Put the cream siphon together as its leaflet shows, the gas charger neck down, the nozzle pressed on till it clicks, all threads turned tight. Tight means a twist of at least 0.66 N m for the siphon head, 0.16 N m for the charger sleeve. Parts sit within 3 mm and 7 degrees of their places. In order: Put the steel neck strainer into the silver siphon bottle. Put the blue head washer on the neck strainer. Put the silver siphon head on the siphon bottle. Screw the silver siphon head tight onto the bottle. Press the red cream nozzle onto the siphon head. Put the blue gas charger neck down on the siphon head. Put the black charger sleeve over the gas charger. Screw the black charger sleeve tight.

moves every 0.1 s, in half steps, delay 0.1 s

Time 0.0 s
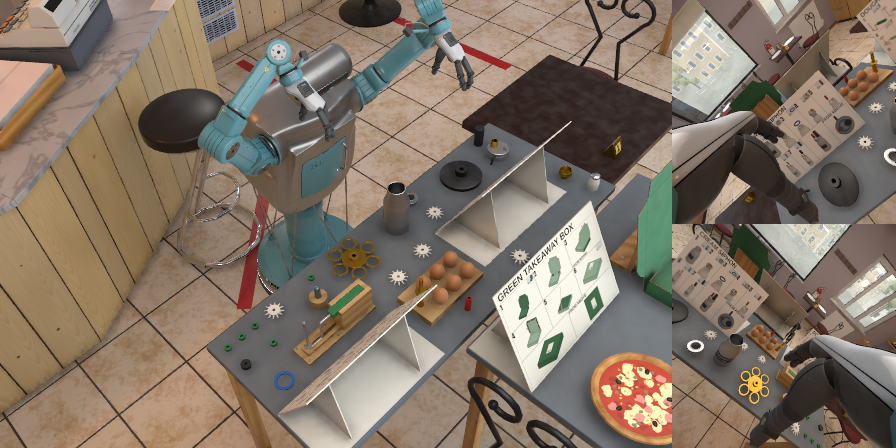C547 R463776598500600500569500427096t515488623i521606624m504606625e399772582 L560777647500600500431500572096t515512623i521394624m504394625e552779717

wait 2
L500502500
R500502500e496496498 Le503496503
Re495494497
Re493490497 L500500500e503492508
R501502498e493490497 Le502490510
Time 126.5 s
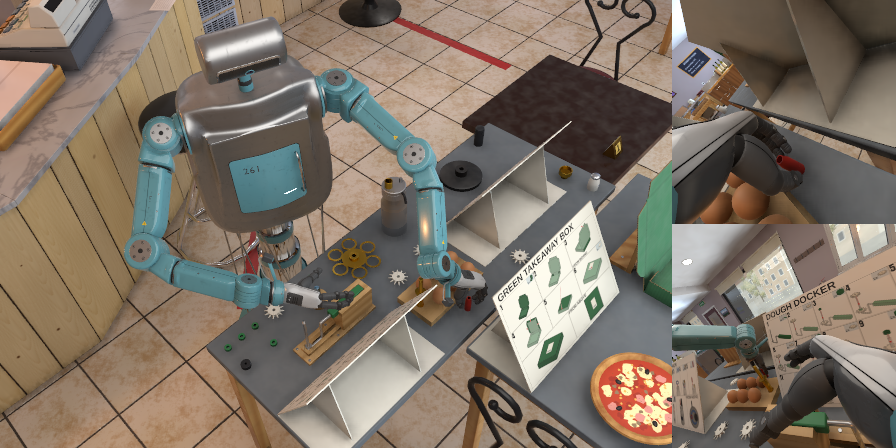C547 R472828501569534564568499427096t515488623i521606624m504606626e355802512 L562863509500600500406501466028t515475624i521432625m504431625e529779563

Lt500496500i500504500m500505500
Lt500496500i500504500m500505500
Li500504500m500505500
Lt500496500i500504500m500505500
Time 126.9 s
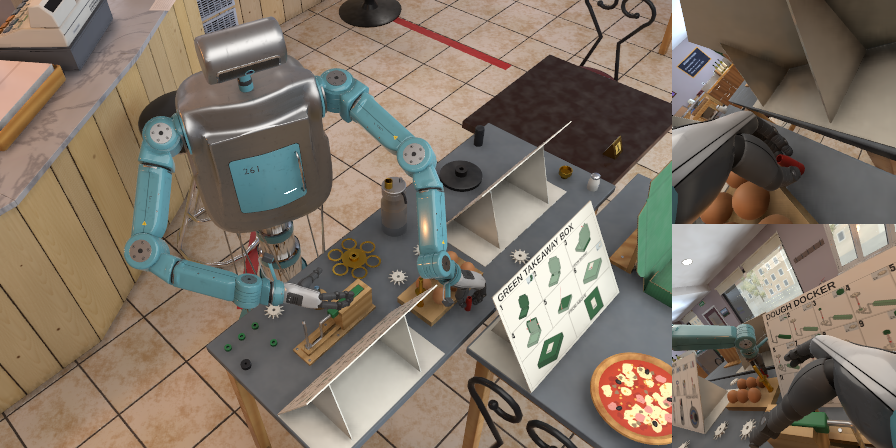C547 R472828501569534564568499427096t515488623i521606624m504606626e355802512 L562863509500600500406501466016t515468624i521437625m504438625e529779563

Lt500501500i500504500m500501500
Li500504500
Lt500495499i500502500m500502499
Lt501484495i500506497m500506498
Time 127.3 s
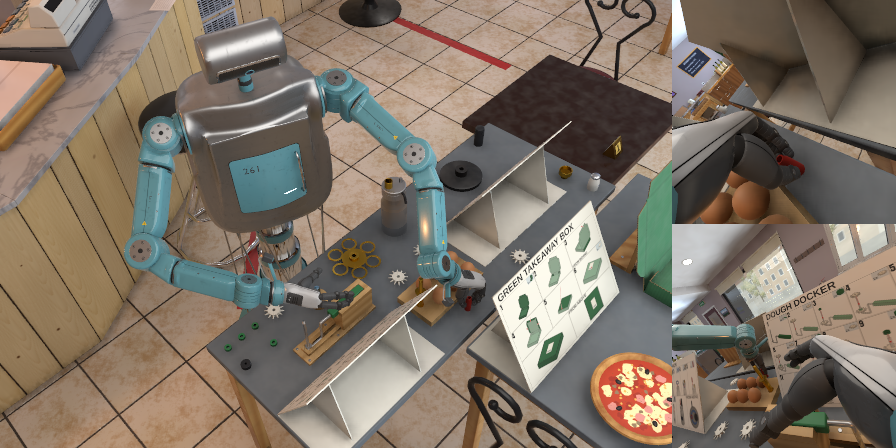C547 R472828501569534564568499427096t515488623i521606624m504606626e355802512 L562863509500600500406501466013t515469625i521441625m504441626e529779563

Lt501482495i500507497
Lt501482494i500509496m500506497
Lt501483494i499510497m501507497
Li499510496
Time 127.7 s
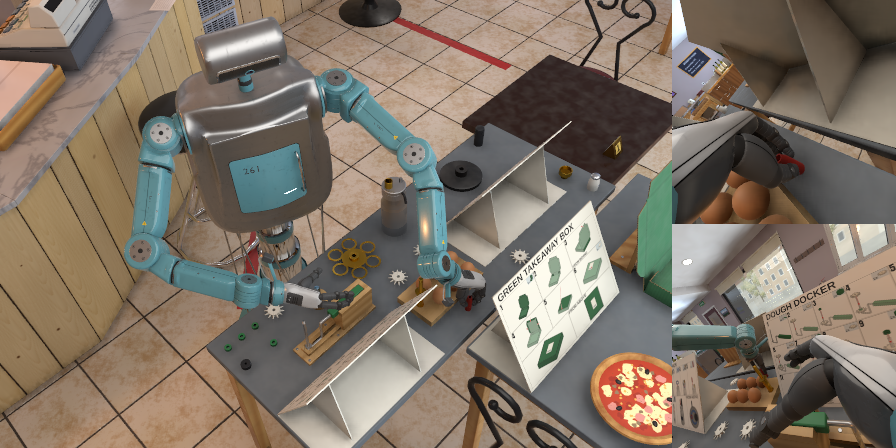C547 R472828501569534564568499427096t515488623i521606624m504606626e355802512 L562863509500600500406501466009t516465624i521441625m504441626e529779563

hold
Lm500508497
hold
hold
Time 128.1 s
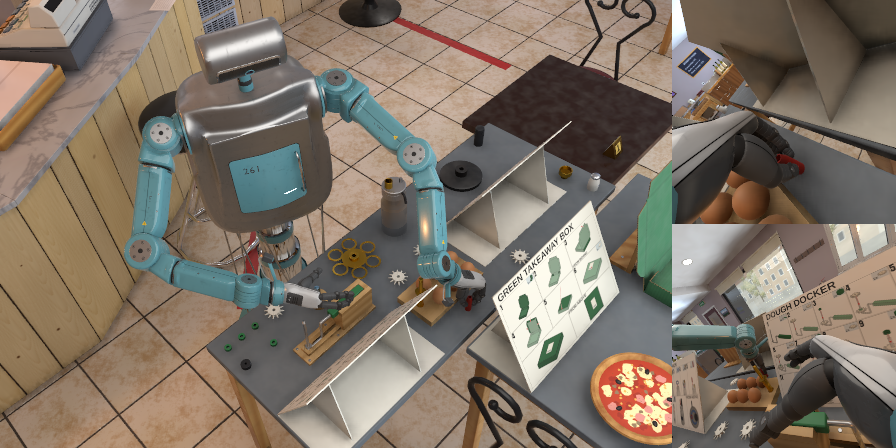C547 R472828501569534564568499427096t515488623i521606624m504606626e355802512 L562863509500600500406501466008t516465624i521442625m504441626e529779563

L500474500
L500446500
L500414500
L501394503e533428524
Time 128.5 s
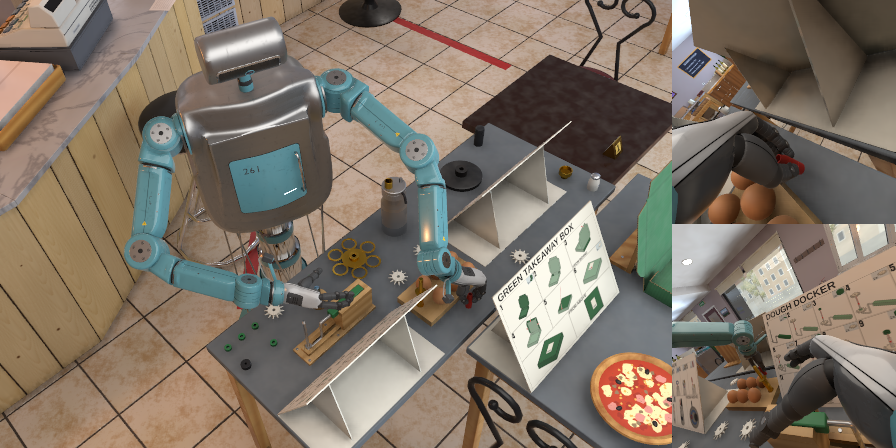C547 R472828501569534564568499427096t515488623i521606624m504606626e355802512 L562858509501600500406501466008t516465624i521442625m504442626e532775564

L508382512t501482493m501508496e536422532
L506386525t501480492i499512496m501509496
L478416543t502477491i499513495m501510495
L443450553t502477490i499514494
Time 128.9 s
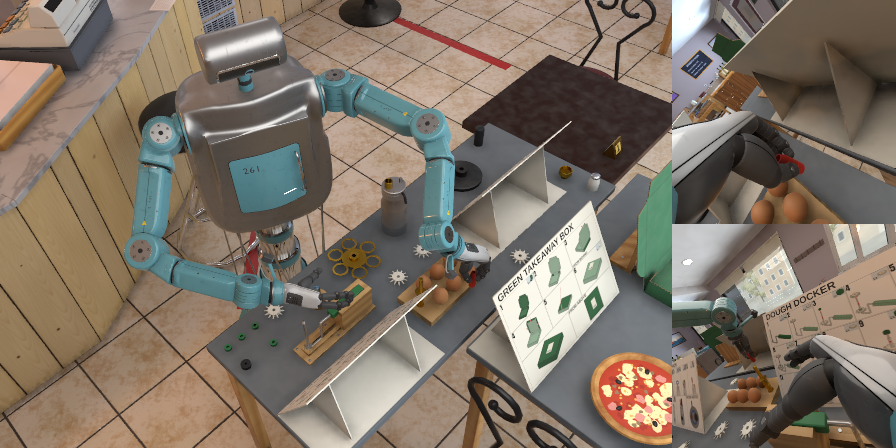C547 R472828501569534564568499427096t515488623i521606624m504606626e355802512 L563836511501600500406501466008t516464624i521442625m504442625e539761571

L412478548
L403494534e501488503
L417504521
L443508513
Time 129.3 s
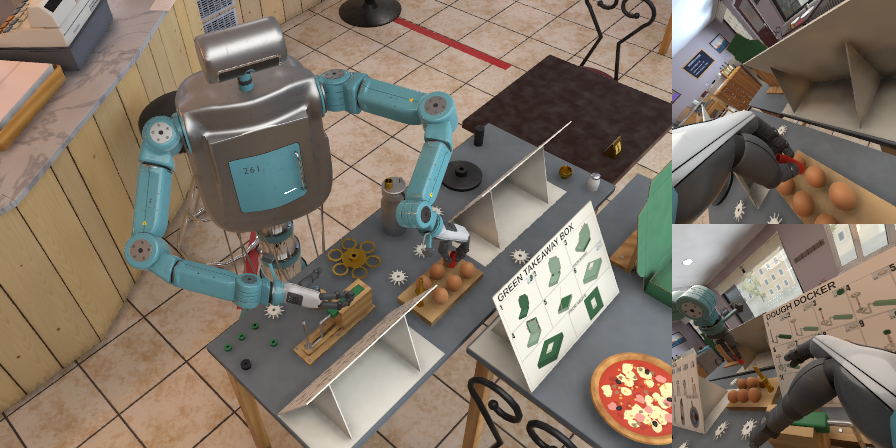C547 R472828501569534564568499427096t515488623i521606624m504606626e355802512 L548829521501600500406501467007t516464624i521442624m504442625e543756577

L471508506
Lt500484494i499509497m501508496
L498502499t500484495
hold
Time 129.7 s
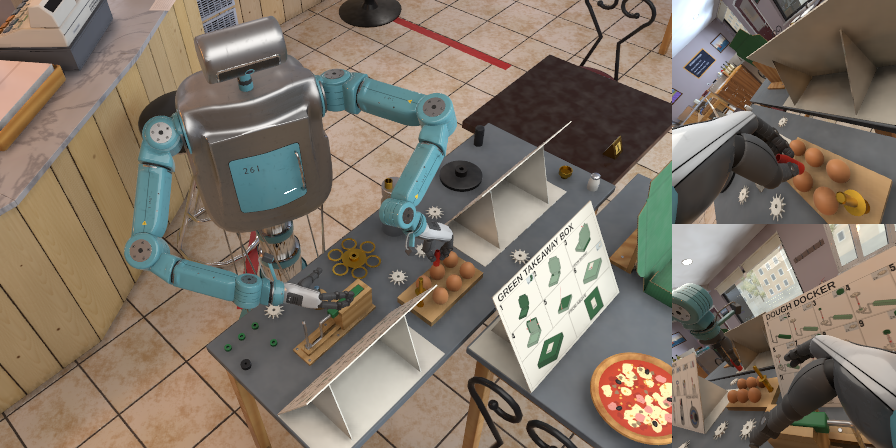C547 R472828501569534564568499427096t515488623i521606624m504606626e355802512 L540830522501600500406501466008t516464624i521442624m504442625e542756576

hold
hold
hold
B499500504
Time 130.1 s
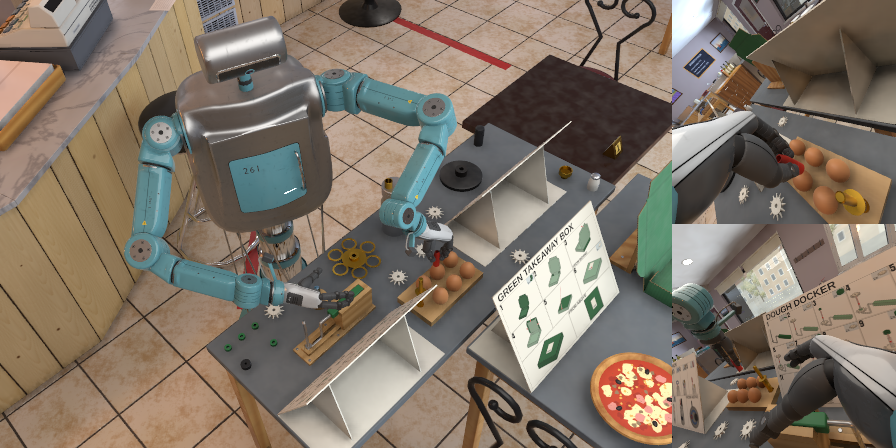C547 R472828501569534564568499427096t515488623i521606624m504606626e355802512 L540830522500600500406501466008t516465624i521442625m504442625e542756576

B496498515
B491494530
B487491545
B484489557
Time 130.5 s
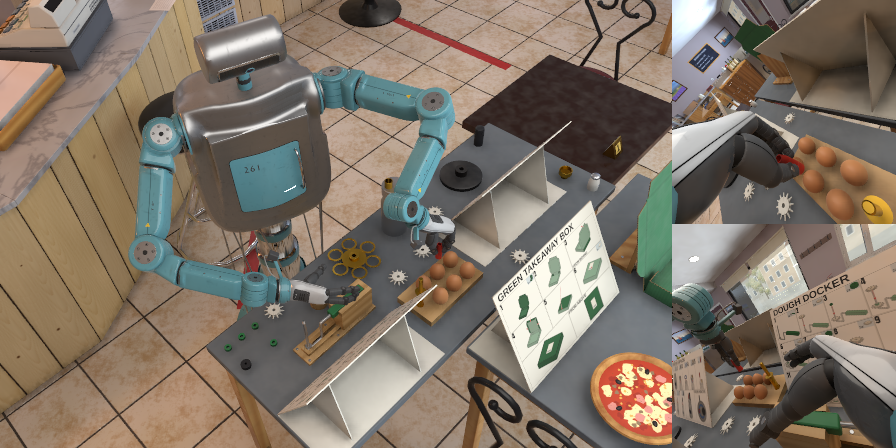C547 R476828507565534568573499431096t515488623i521606624m504606626e358802511 L543830532500600501408501460008t516465624i521442625m504442625e542756583

B482488565
L500500500 B481487569
B482486569
B483487564
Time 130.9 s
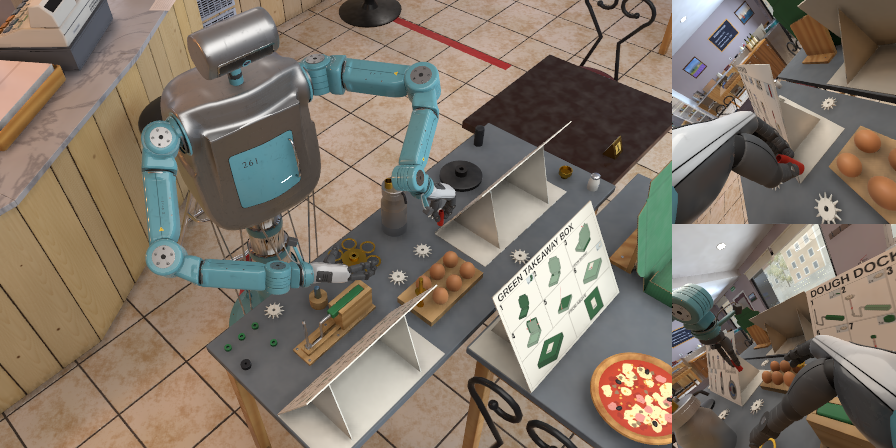C547 R487828526550534580585499447096t515488623i521606624m504606626e369802506 L547830563500600500418500443008t516465624i521442625m504442625e536756612

B485489556
B488492544
B492495530
B496498514
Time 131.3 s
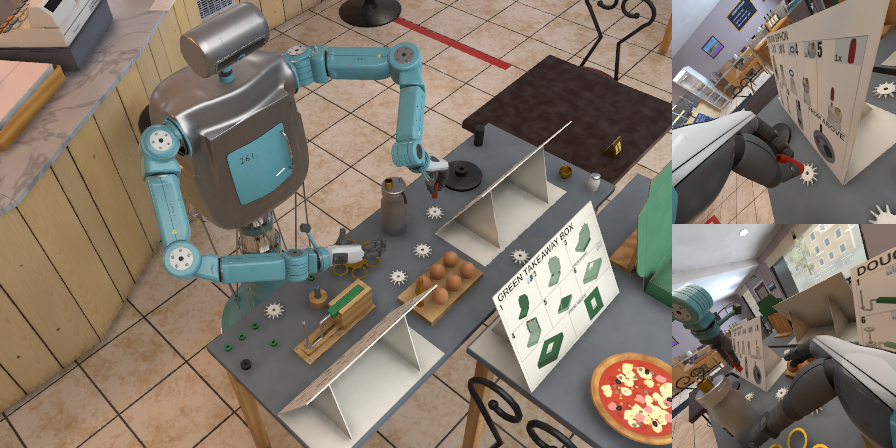C547 R492828541537534586592499461096t515488623i521606624m504606626e380802504 L545830588500600500428500431008t516465624i521442625m504442625e526756636

hold
hold
hold
hold
